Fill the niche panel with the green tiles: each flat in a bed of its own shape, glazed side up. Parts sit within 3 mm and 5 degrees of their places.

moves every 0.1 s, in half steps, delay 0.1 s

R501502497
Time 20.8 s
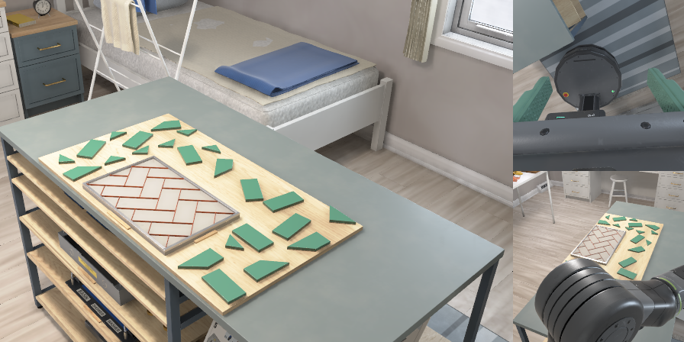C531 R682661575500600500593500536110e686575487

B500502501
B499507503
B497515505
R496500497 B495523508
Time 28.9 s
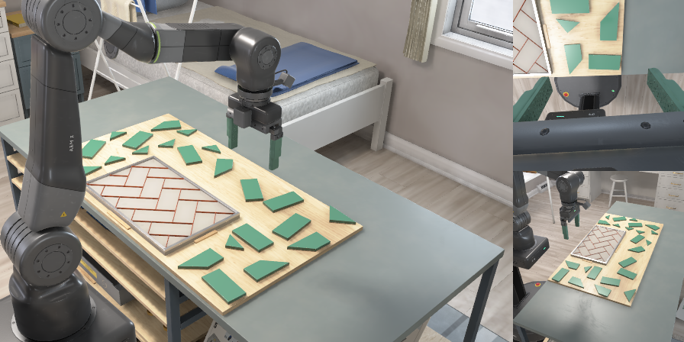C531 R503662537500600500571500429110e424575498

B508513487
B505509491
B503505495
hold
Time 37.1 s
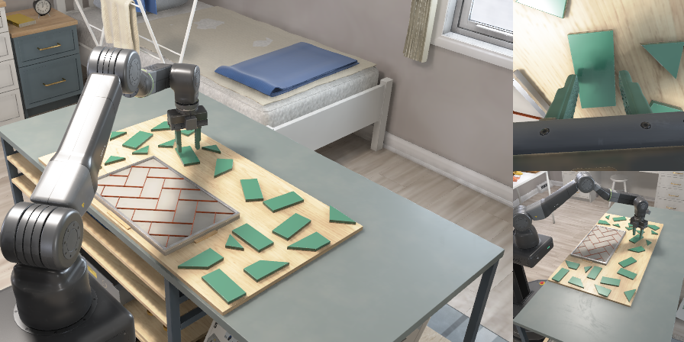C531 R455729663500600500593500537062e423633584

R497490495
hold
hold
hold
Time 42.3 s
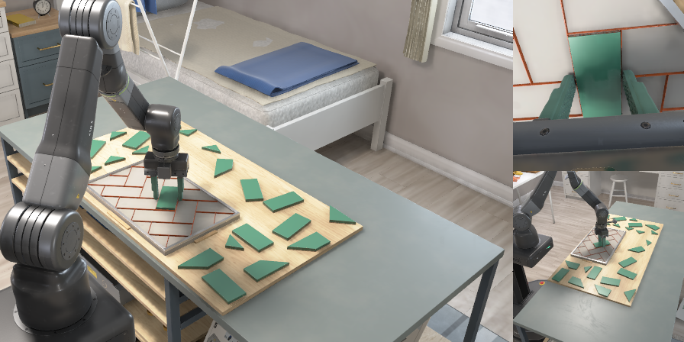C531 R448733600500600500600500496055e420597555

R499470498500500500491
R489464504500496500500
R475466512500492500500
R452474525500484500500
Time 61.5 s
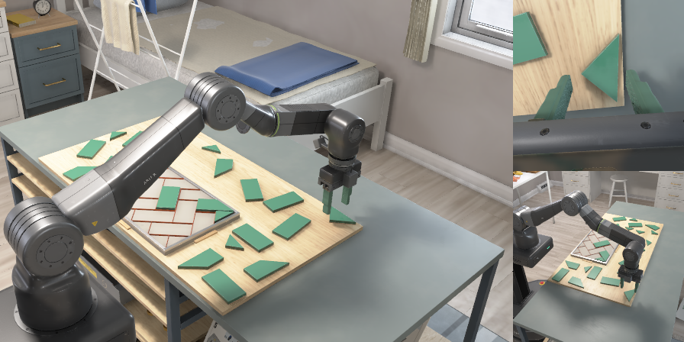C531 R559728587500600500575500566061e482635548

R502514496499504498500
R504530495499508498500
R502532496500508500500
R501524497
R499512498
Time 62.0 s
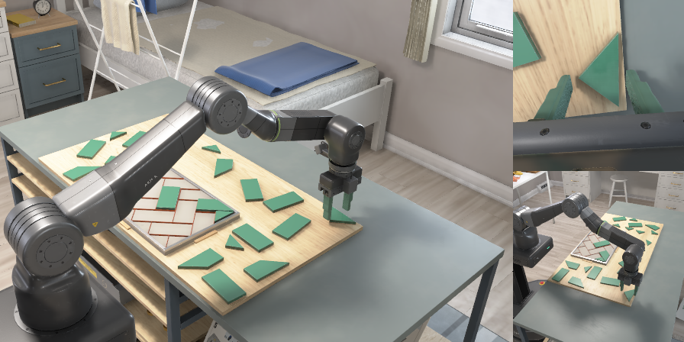C531 R560733586500600500578500563061e483638548

R497506499
hold
hold
R499498498500500500483
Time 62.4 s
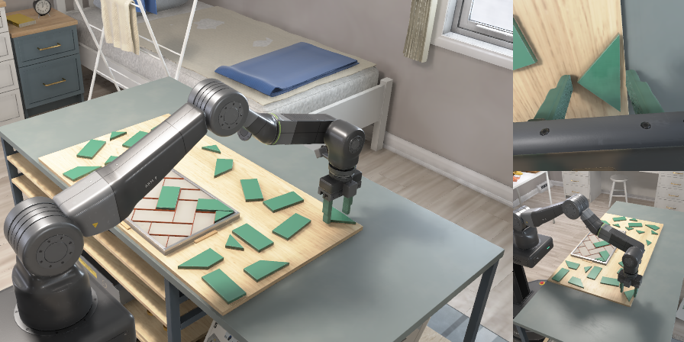C531 R560735586500600500578500562061e483639549

hold
hold
hold
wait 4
R498482501
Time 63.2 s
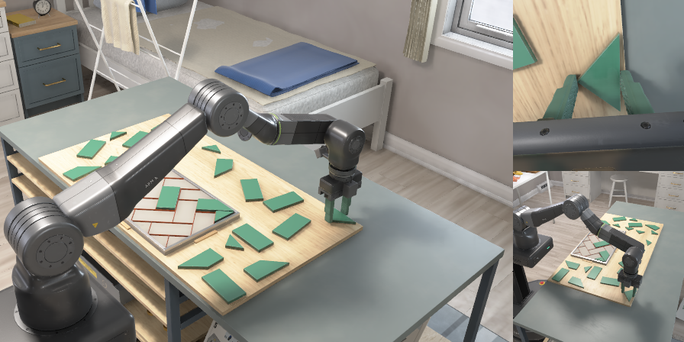C531 R560735586500600500578500562048e483639549

R496464500
R485454506500506500500
R470458512500514500500
R443468525500528500500
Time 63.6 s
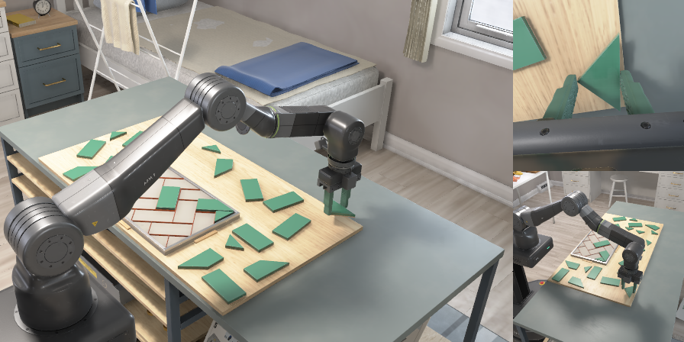C531 R557727588500600500581500558048e481633548

R417478536500540500500
R396488548500550500500
R383494553500558500500
R376498557500562500500
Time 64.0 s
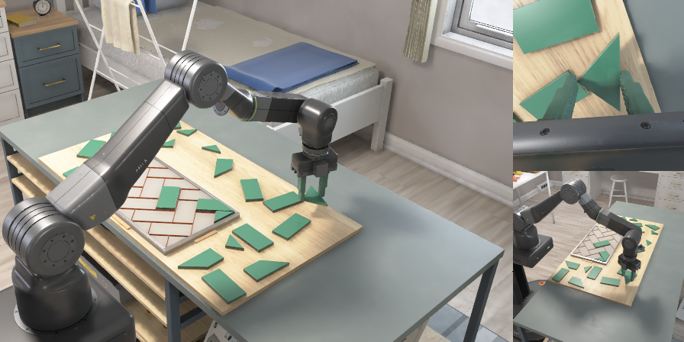C531 R537725597500600500596500527048e468622552

R374498558500562500500
R376498557501562502500
R375498555501562502500
R377498554501562502500
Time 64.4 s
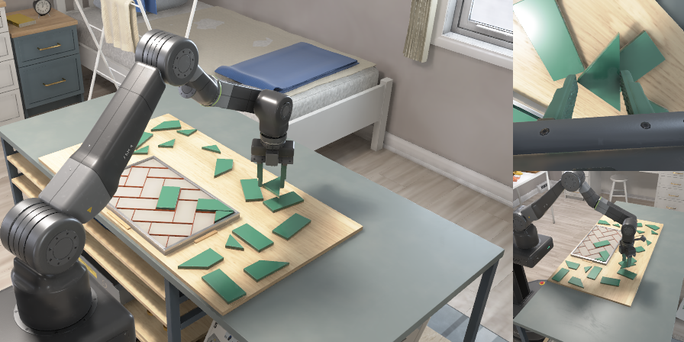C531 R510725609500600500598500481048e453614558

R376498557500562500500
R376498557500562500500
R375498555501562502500
R377498554501562502500
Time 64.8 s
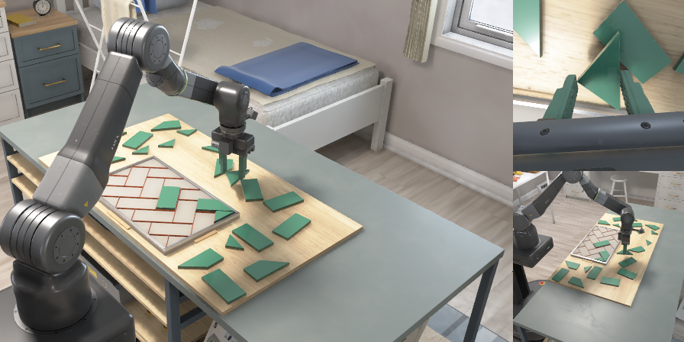C531 R487725620501600500583499444048e442611562

R377498554501562502500
R378498556501562502500
R378498556501564502500
R378498556500564500500
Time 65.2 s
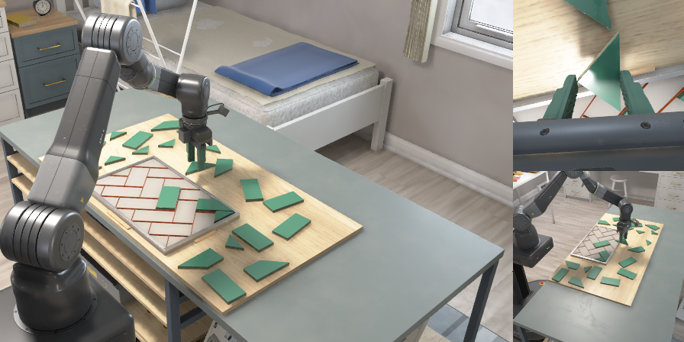C531 R458725634500600500545500410048e424610568

R378500553500560500500
R390506546501554502500
R410508540503546501500
R438508528503534501500
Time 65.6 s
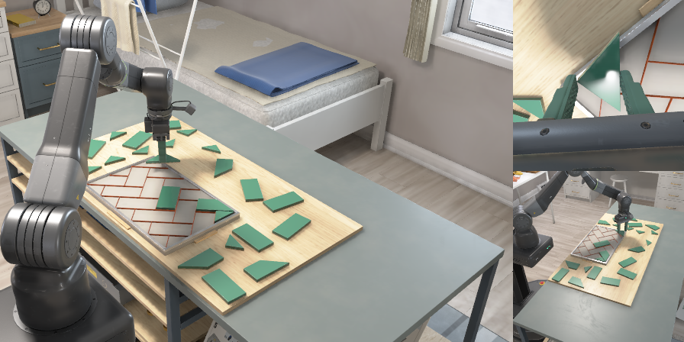C531 R434726645500600500506500400048e411613573

R462506515500520500500
R484504504500510500500
R494498501
hold
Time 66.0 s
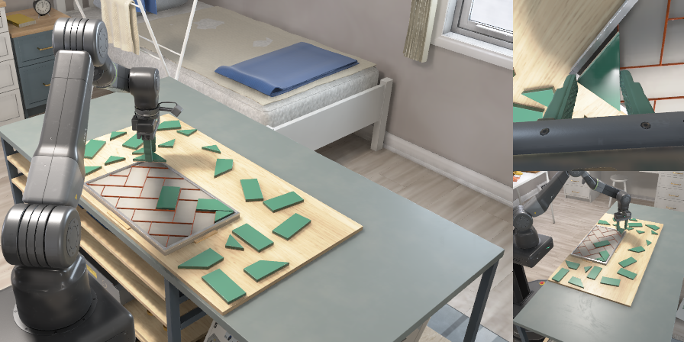C531 R429727647500600500496500400048e409615574

hold
hold
hold
R502498496
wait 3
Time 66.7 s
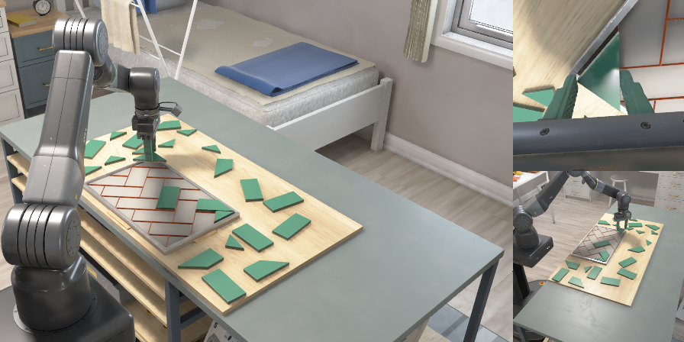C531 R429727647500600500496500400048e409615574

R501510497
R501522497
R499522498
R499512498
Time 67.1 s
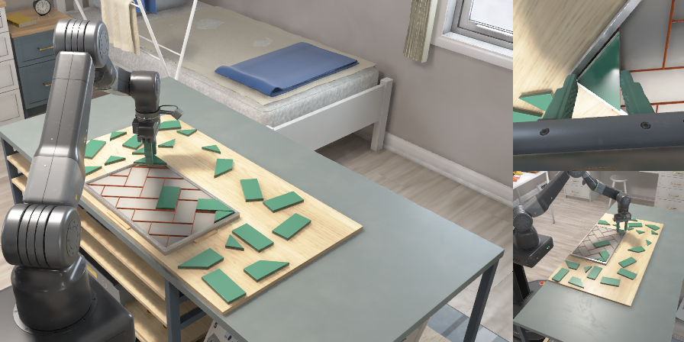C531 R430731647500600500496500400048e409616575

R499506498
R501502497500500500510
R501498497500500500506
hold
hold
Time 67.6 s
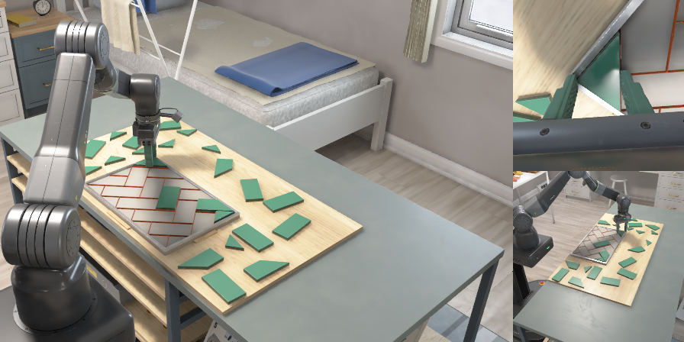C531 R430732647500600500496500400048e409617576

hold
hold
hold
hold
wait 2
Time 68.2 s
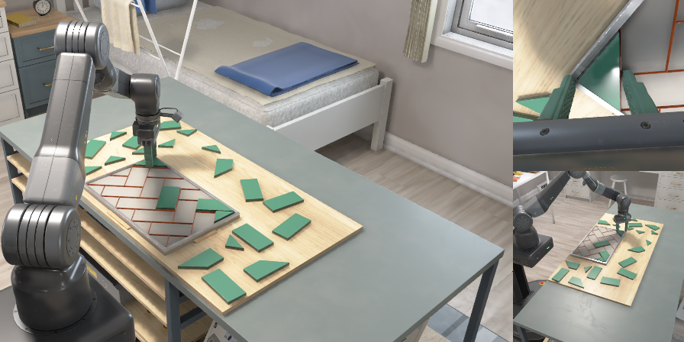C531 R430732647500600500496500400054e409617576

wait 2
R499486498
R501474497500500500491
R515466498500496500500
R533468502500492500500
R564474507501486502500
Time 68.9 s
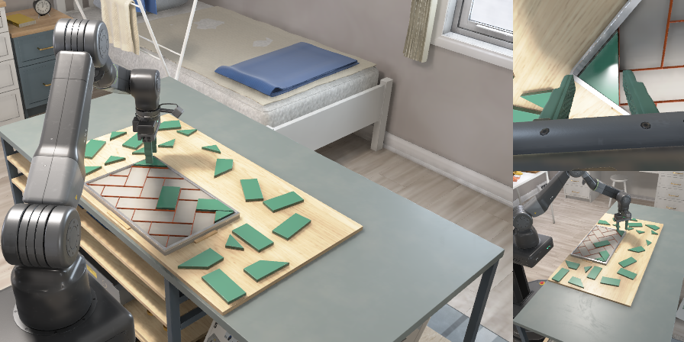C531 R431728647500600500497500400054e409615574

R593484510500480500500
R617492512500476500500
R628498515500474500500
R635500515500472500500
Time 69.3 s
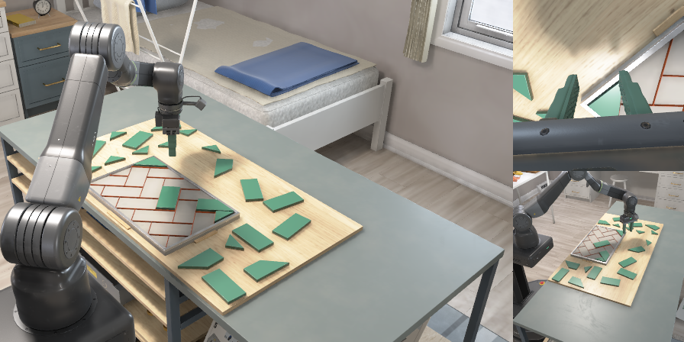C531 R449724650500600500511500401045e419618575

R632502515502472499500
R621504514502474499500
R605506512502476499500
R576508508500484500500
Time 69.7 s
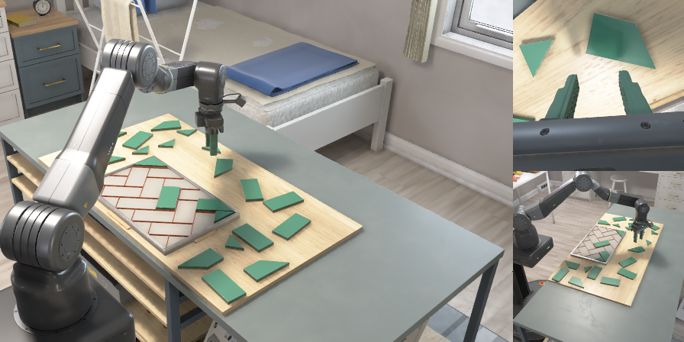C531 R479725654500600500533500406045e437633579

R546504504500490500500
R521502500
hold
hold
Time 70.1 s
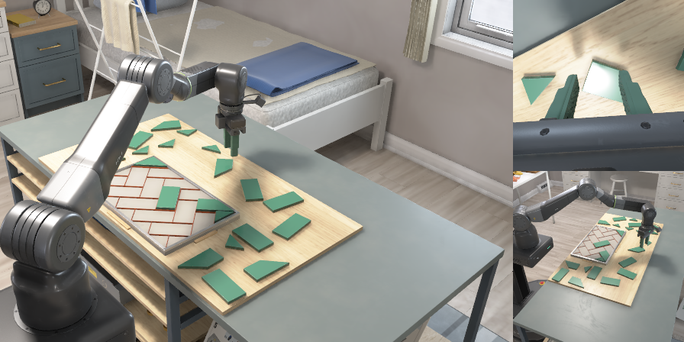C531 R488726655499600500539500408045e441638580

hold
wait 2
R497498499
hold
hold
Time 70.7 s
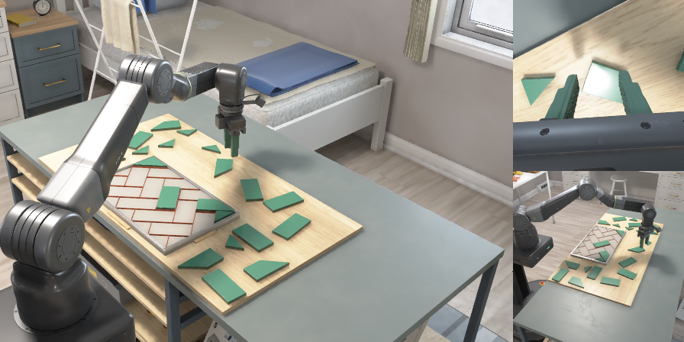C531 R488726655500600500539500408045e441638580

hold
B500501500
B500507500
B501519500
R497498499 B502533499
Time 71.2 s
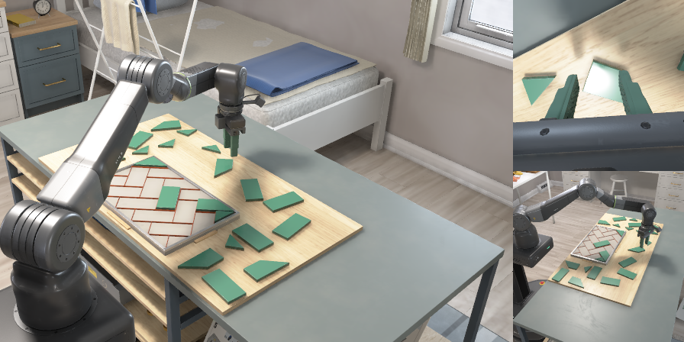C531 R487726656499600500539500408045e439638583

B503546499
B503555499
B504560499
B504562499
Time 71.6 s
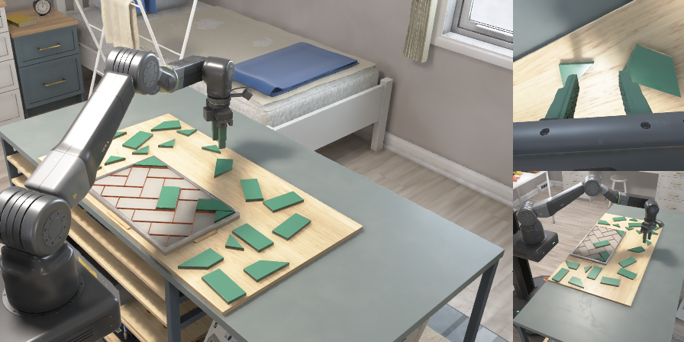C531 R476726669499600500539500408045e429638595

B504561499
B503557499
B503549499
B502539499
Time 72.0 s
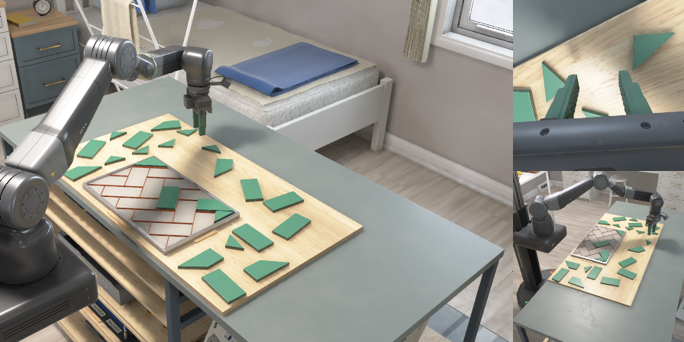C531 R458726691500600500539500408045e410638618

B501527500
B501513500
hold
hold
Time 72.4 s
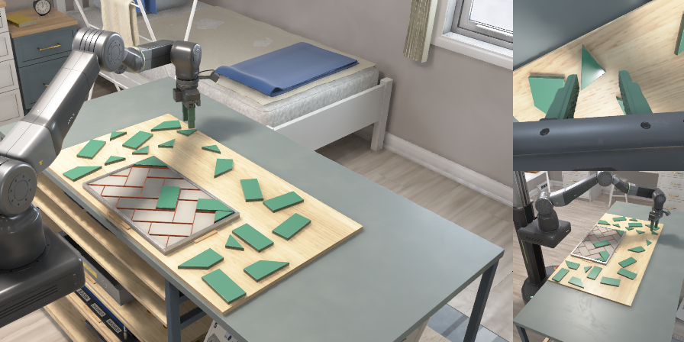C531 R452726698500600500538500408045e405638624

hold
hold
hold
hold
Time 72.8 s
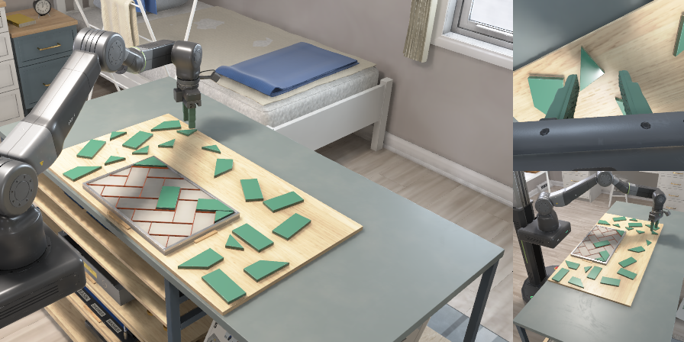C531 R453726698500600500538500408045e405638624

R496506500500512500500
R490514503502522499500
R490522503502524499500
R494524501500520500500
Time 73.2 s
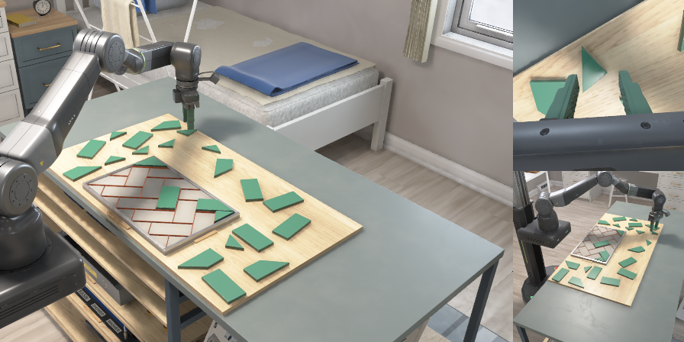C531 R452729699500600500529500404045e405639625

R498528501500512500500
R497526499
R498516497
R501504497
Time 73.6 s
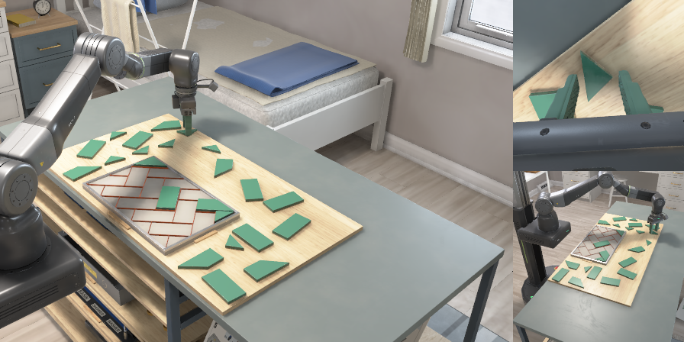C531 R451734699500600500522500402045e405642626

hold
R501498497
R499498498500500500483
R499498498
